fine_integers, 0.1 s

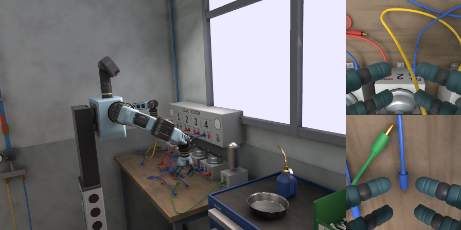R 386 -288 51, -1 1 -100, 99 -11 -1, 23, tips 19 -20 109, 19 20 109, -19 20 109, -19 -20 109. L 443 281 202, 0 0 -100, 0 100 0, 24, tips 19 20 109, 19 -20 109, -19 -19 109, -19 20 110. Base. Camera -269 -1567 674, 42 89 -17, 90 -44 -7
38606,-28850,5082,-23289,-20871,23,2337,1868,-1964,10910,1857,1993,10910,-1857,1994,10909,-1857,-1968,10886,44252,28089,20223,-5,-31394,-16,2367,1857,1998,10930,1857,-1989,10930,-1857,-1926,10917,-1857,2004,10960,0,0,0

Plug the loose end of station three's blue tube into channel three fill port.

38708,-27989,1840,-22723,-20922,-644,2310,1869,-1953,10903,1857,2054,10934,-1857,2048,10928,-1857,-2017,10904,44278,28073,20214,-4,-31393,-22,2361,1857,2004,10923,1857,-1952,10918,-1857,-1978,10933,-1857,2051,10978,16,6,0
